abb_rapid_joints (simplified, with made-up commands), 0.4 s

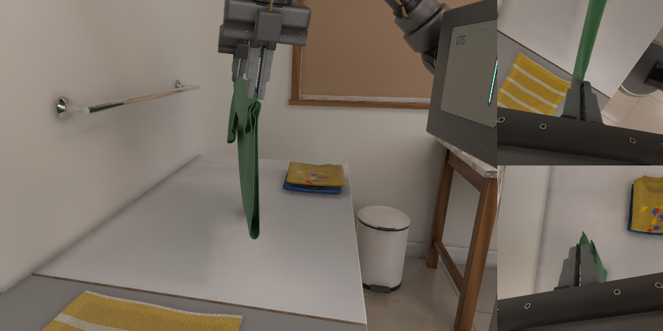R joints 135 -1 -137 87 -78 29 57, 587 -221 338, 19 -50 -84, -97 -20 -10, 4. L joints 129 32 -105 109 -69 27 -88, 511 169 339, 14 -22 -97, -98 -19 -9, 4. Torso joints 652. Camera 471 714 384, 9 -95 -29, -100 -9 1
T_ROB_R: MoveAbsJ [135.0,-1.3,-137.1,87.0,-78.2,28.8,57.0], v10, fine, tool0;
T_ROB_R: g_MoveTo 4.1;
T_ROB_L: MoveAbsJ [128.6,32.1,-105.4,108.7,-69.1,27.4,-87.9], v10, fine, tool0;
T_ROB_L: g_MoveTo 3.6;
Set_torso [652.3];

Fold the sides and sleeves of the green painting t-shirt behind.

T_ROB_R: MoveAbsJ [139.1,-3.1,-140.4,90.5,-76.3,35.5,66.2], v80, fine, tool0;
T_ROB_R: g_MoveTo 2.8;
T_ROB_L: MoveAbsJ [129.0,29.8,-108.3,99.6,-69.3,31.0,-103.3], v100, fine, tool0;
T_ROB_L: g_MoveTo 2.9;
